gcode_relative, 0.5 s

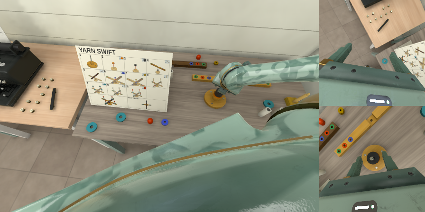R 323 -459 118, 26 -43 -86, -86 -50 -1, 58. L 419 383 333, 47 18 -86, 35 -94 -1, 110. Base. Camera 99 -25 638, 43 -18 -89, -39 -92 0

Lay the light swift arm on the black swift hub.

T1 G91 G1 X27.4 Y-35.9 Z4.5 A3.4 B2.1 C-16.6 S53.5
